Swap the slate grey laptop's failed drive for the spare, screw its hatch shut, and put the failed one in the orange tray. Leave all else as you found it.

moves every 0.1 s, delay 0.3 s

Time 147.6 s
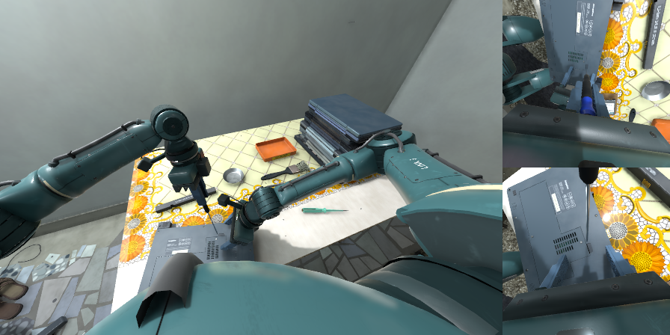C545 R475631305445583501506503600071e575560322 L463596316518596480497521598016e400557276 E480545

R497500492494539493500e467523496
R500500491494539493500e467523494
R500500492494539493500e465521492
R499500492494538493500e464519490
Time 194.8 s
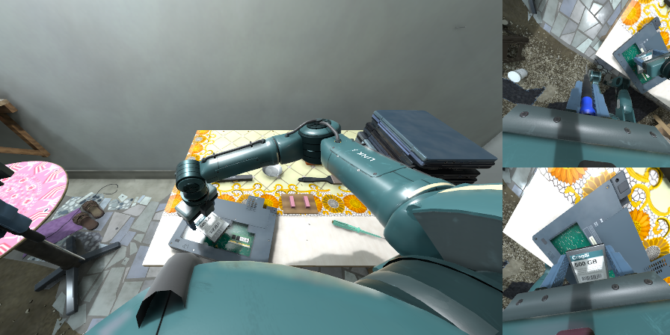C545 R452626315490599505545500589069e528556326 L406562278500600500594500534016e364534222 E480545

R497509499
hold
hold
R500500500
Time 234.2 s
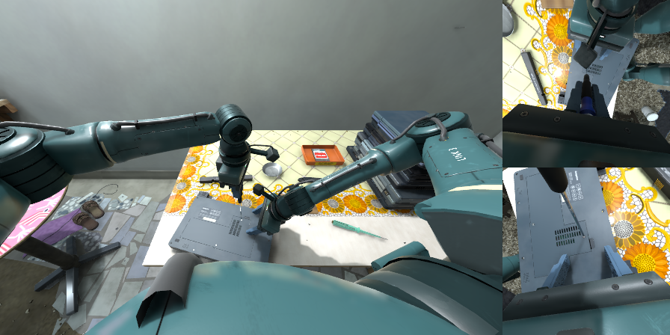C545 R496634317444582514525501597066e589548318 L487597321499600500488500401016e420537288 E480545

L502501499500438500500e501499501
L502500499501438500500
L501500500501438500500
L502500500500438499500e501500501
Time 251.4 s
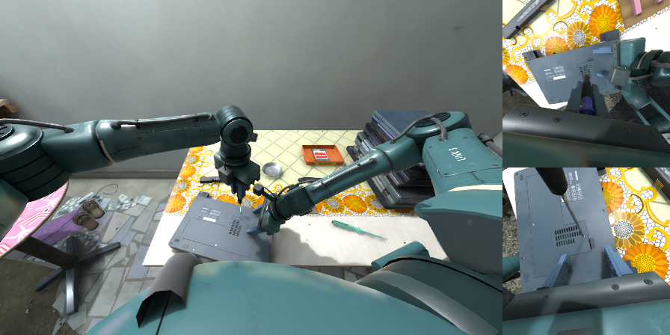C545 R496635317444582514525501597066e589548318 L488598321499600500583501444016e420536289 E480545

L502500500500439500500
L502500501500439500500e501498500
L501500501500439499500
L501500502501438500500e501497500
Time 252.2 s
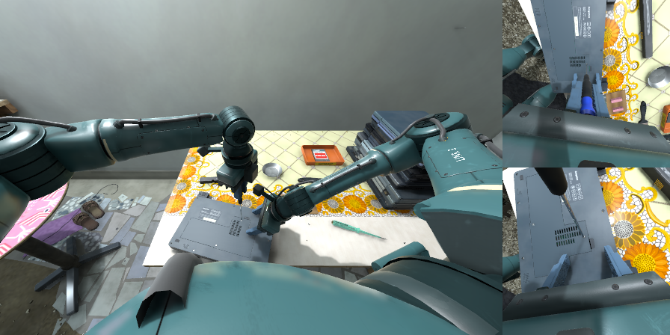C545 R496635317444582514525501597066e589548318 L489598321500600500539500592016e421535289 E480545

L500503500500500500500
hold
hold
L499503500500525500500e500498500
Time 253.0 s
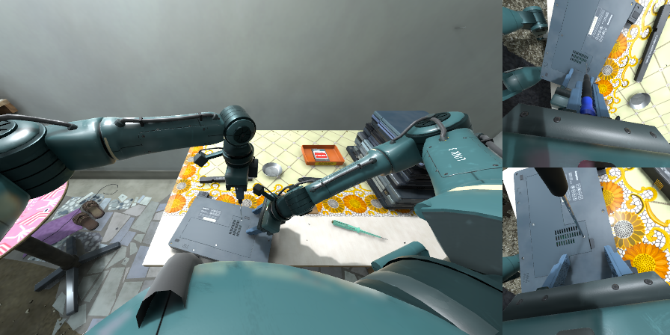C545 R496634317444582514525500597066e589548319 L489598321499600500528500596016e422534289 E480545

L498504500499564500500e497500499
L498503500499564500500e499502500
L498504500500563500500
L498504500500563500500
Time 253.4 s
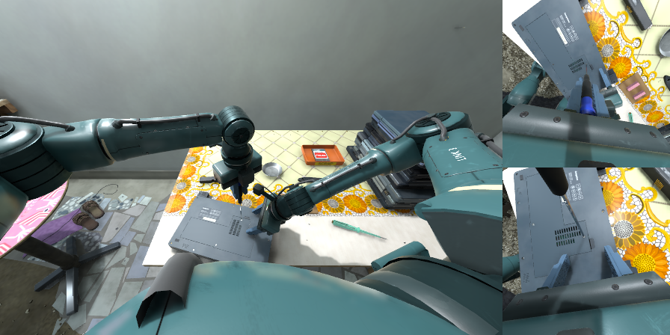C545 R496634317444582514525500597066e589548319 L488598321500600501592500539016e421535289 E480545

L498503501500564500500e500500500
L498503502499563500500
L499503502500564500500
L499503502500563500500
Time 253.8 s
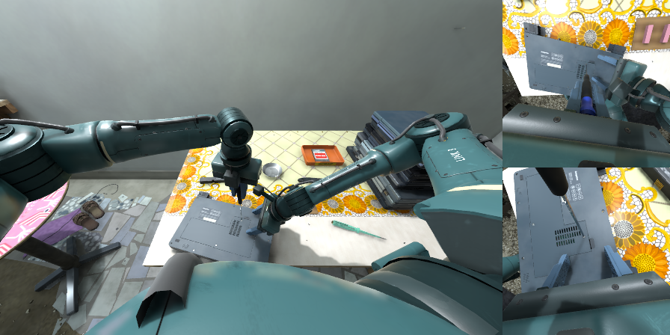C545 R496635317444582514525500597066e589548319 L488598321500600500588501452016e420536289 E480545

L499503502500564500500e500501500
L500503502500564500500
L500503502500564500500
L501503502500564500500e503501501
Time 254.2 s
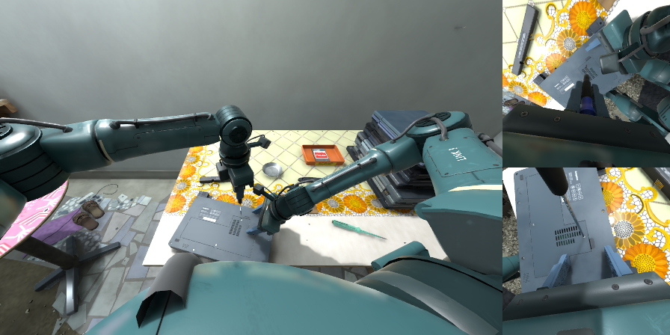C545 R496634317444582514525500597066e589548319 L487598321499600500518500402016e420536289 E480545

L501503502500563500500
L502503501500563500500
L502503501500563500500e503502501
L502503501499563500500
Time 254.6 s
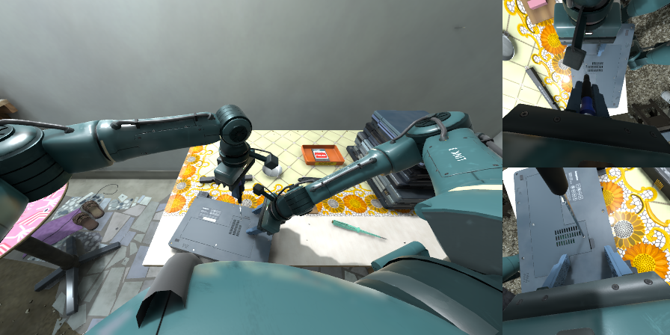C545 R496634317444582514525500597066e589548319 L487598322499600500434500425016e421536289 E480545

L502503501499564500500
L502503500500563500500e500502500
L501503499500560500500
L501501499500535500500
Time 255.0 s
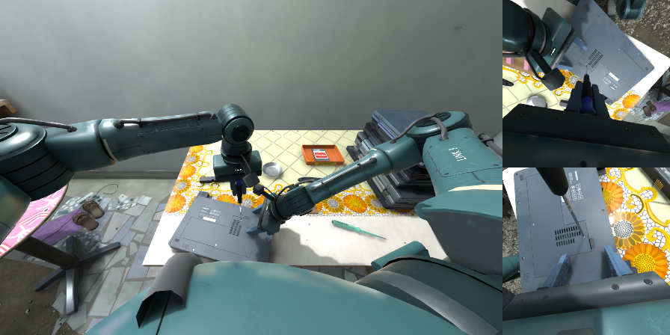C545 R496634317444582514525500597066e589548319 L488598322499600500400499504016e421537289 E480545

L500500500500505499500
L499499501500474499500e500496500
L498500501500452500500
L498500501500441500500
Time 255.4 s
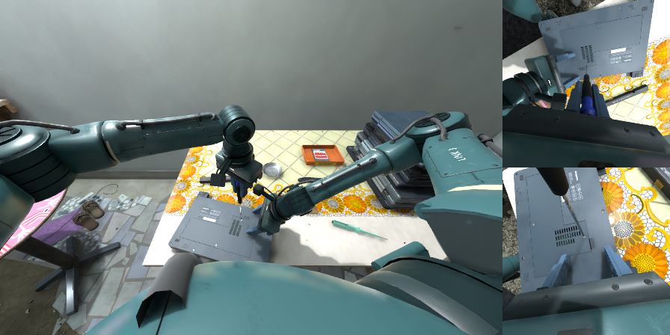C545 R496634317444582514525501597066e589548318 L489598322499600501422499562016e421537289 E480545

L499500500500439500500
L498500500500439500500e500497500
L498500500500439500500
L498500499500439500500
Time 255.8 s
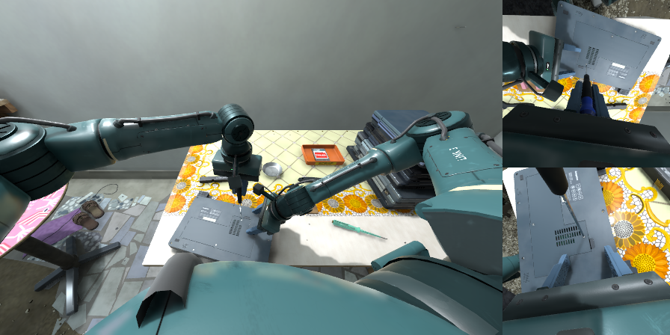C545 R496634317444582514525501597066e589548318 L488598322500600500400500499016e421536289 E480545

L499500498500438500500
L499500498500438500500e499499500
L499500499500438500500
L500500499500439500500e498497499
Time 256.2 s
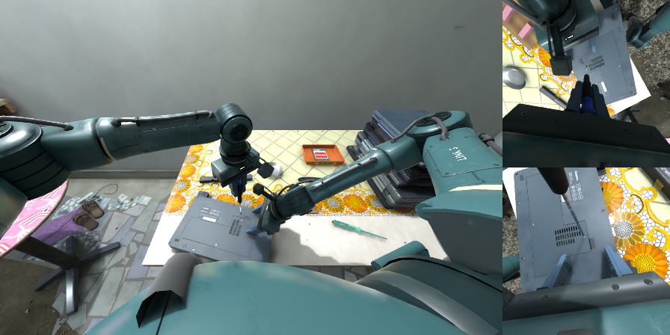C545 R496634317444582514525501597066e589548318 L487597322500600500429500430016e420536289 E480545

L500500498500438500500
L501500498500439500500
L501500499500438500500e501497500
L501500499500438500500
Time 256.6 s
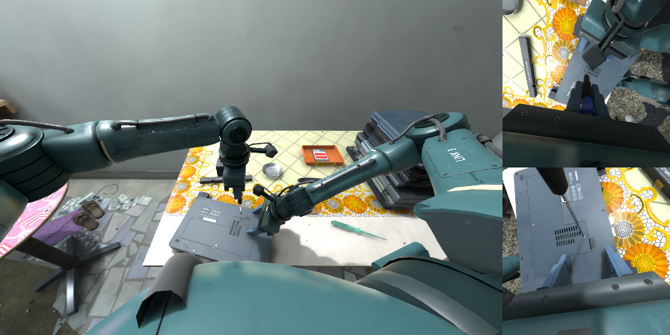C545 R496635317444582514525501597066e589548318 L487598321500600500510500400016e420536289 E480545

L502500500501439500500
L502500500501438500500
L502500500500439500500e501497500
L502500500500439499500
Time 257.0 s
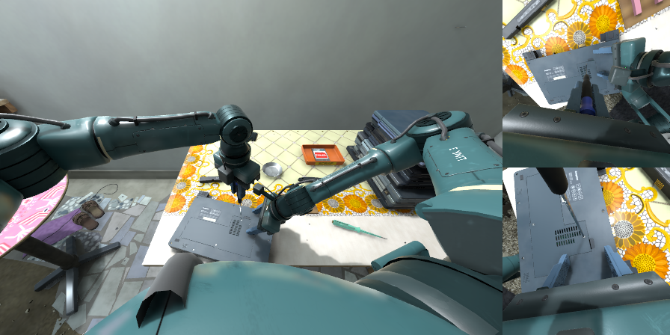C545 R496634317444582514525501597066e589547318 L488597320500600500589500454016e420534289 E480545

L502500501500439500500
L502501501500439500500
L501500501500438500500e501497500
L501500502501438500500
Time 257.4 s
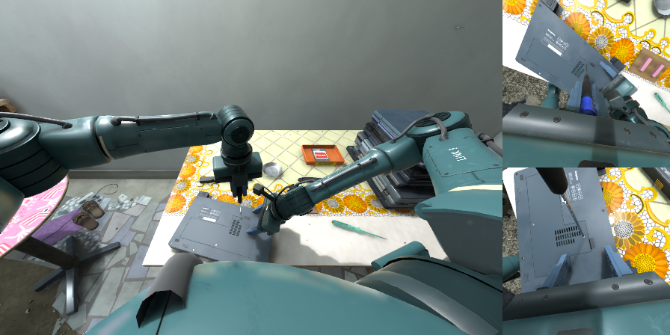C545 R496634317444582514525501597066e589548318 L488598321500600500596500529016e421534289 E480545

L500500502501442500500
L500502501500462500500
L499503501
L500503501500498500500
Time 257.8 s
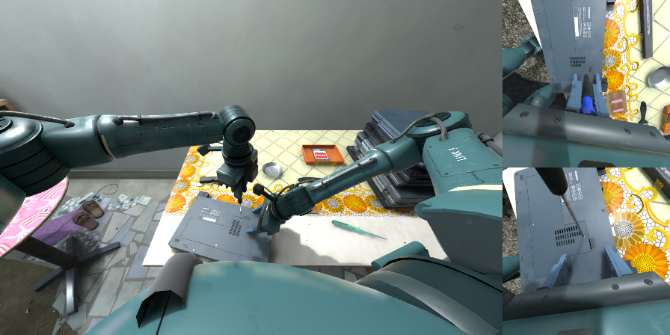C545 R496634317444582514525501597066e589548318 L489598321499600500539500592016e422534289 E480545

hold
L500503500
hold
L499504500500504500500
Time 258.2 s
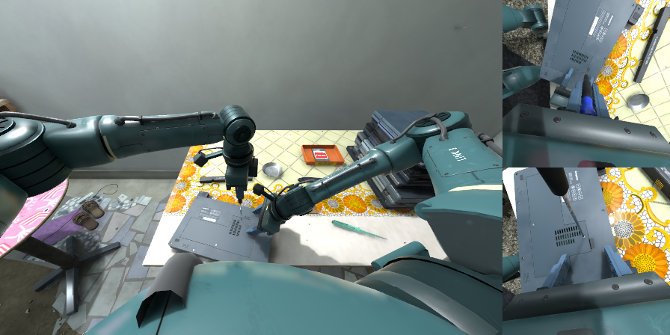C545 R496634317444582514525500597066e589548319 L489598321500600500506500600016e422534289 E480545

L499504500500525500500e500499500
L499505499500548500500e499502500
L499506499500560500500e499502500
L498506499500563500500
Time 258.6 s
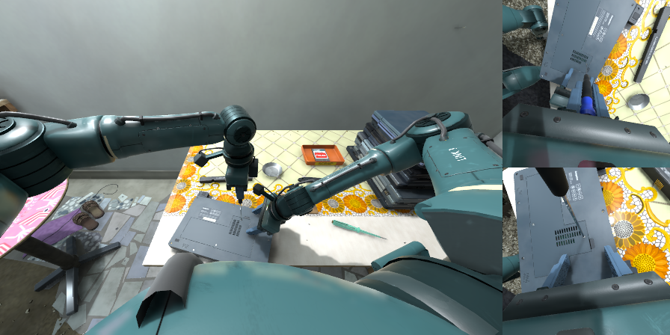C545 R496634317444582514525500597066e589548319 L489598321499600500511500599016e422534289 E480545

L498506499499565500500
L498506500499564500500
L498506500499563500500e497503499
L498506500500561500500e499501500
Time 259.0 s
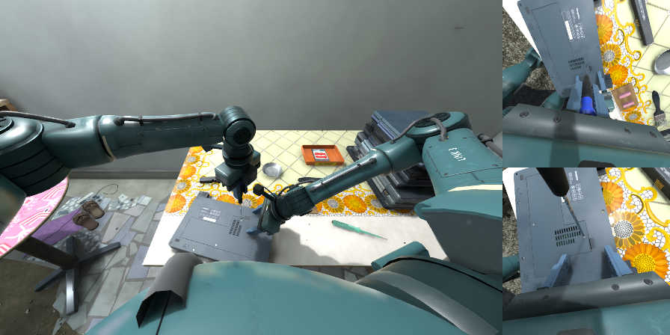C545 R496634317444582514525500597066e589548319 L489598321499600501581500558016e421535289 E480545

L498506500500548500500
L499506500500533500500
L499506500500524500500
L499506500500522500500
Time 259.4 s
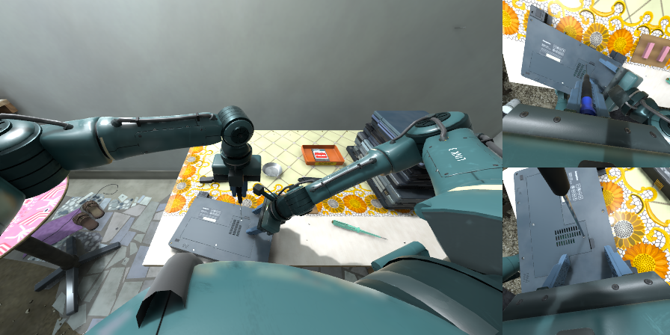C545 R496634317444582514525500597066e589548319 L488598321500600500599501486016e421535289 E480545

L499506501500522500500
L499506501499525500500
L499506501499538500500e500502500
L498506501500553500500e499502500
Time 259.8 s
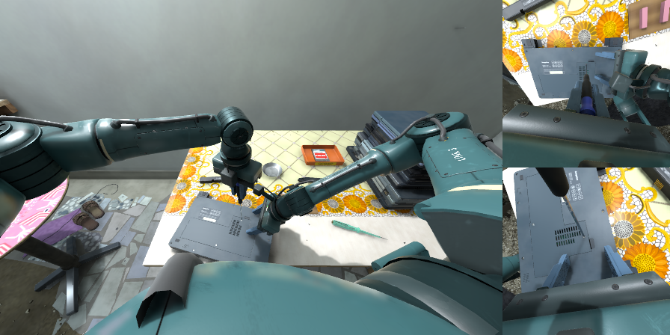C545 R496635317444582514525500597066e589548319 L488598321499600501586501449016e420535289 E480545

L499506502500561500500e498502499
L499505502500564500500e500502500
L500506502500564500500e500503500
L500506502500564500500e500503500
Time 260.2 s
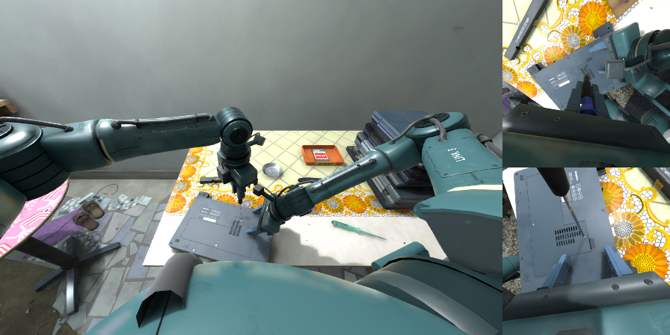C545 R496635317444582514525500597066e589548319 L487599321500600500539500408016e420536289 E480545

L500505502500563500500e502504501
L501505502500563500500e502505501
L501505502500564500500e503504501
L502505501500564500500e503503501
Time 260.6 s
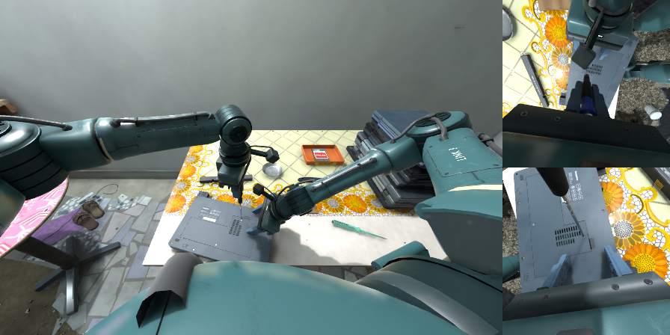C545 R496634317444582514525500597066e589548319 L487598322500600500452500412016e420536289 E480545

L502506500500565500500e503502501
R500500501500500500500 L500500501500498500500
hold
hold
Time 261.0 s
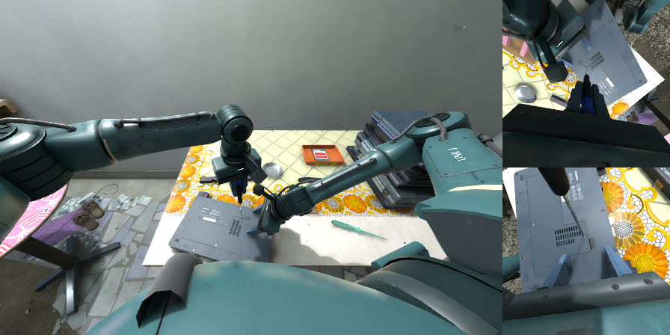C545 R496634317444582514525500597066e589548319 L488598322500600500402500482016e421536289 E480545

hold
hold
R500499499 L500499499500489500500
R500498499 L499497499500475500500
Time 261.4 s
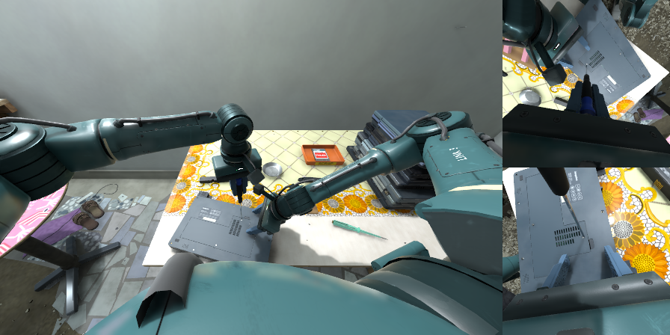C545 R496634317444582514525500597066e589548318 L488598323500600500405500469016e421536289 E480545

R499496499 L498495498500460500500
R498496498 L496494497500450500500e494495498
R495496495 L493495493500444500500e491492497
R491498491 L490497488500442500500
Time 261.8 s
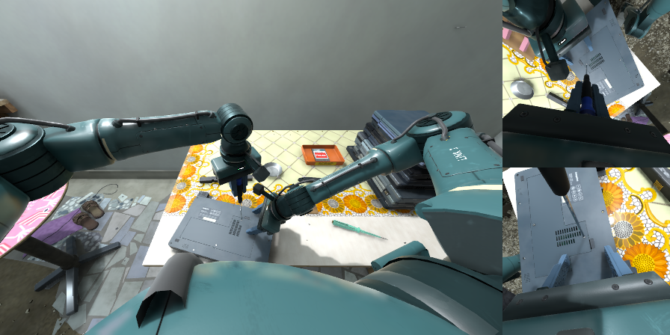C545 R496634317444582514525500597066e589548318 L488597322500600500415500448016e421536289 E480545

R488499488 L489499485500442500500
R487499487 L488498484500442500500
R488499487 L487499483500441500500e484497494
R487499486 L487499483500441500500e483494493
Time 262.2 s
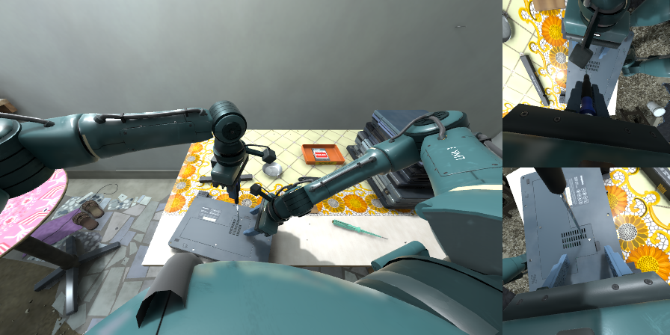C545 R493632314445582514525500597066e588548319 L484595318500600500478500402016e417533287 E480545

R487500486 L487499484499441500500e484496493
R487501486 L488500484499442500500e485498493
R487501486 L489501485500442500500e486497493
R488501486 L489501485500442500500e487496493
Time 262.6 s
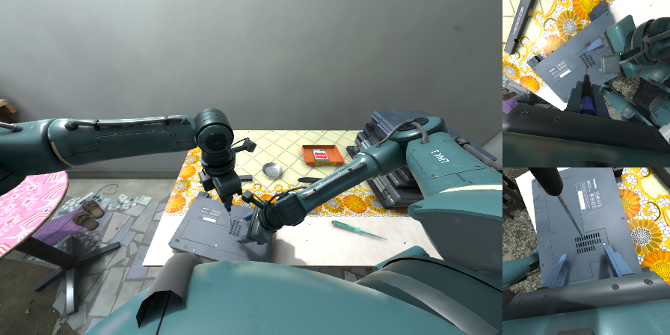C545 R488632309445582514525500597066e583552321 L479595312500600501558501419016e410533285 E480545

R487501487 L488500485500441500500e486496492
R487501487 L489500485500441500500e486497492
R488502487 L490501486500442500500e488499493
R490501488 L491501488500442500500e491498494
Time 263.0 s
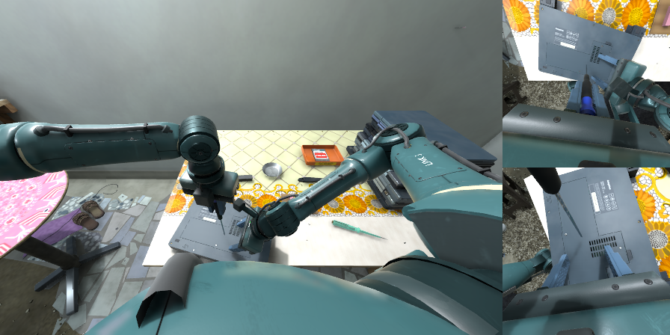C545 R483632303445582514525500597066e577556322 L474595305500600500599500489016e404531282 E480545

R493502492 L494502492500442500500e494499496
R497502496 L497502497500444500500e497498498
R499502499 L500502500500454500500
R500502500 L500501501500466500500
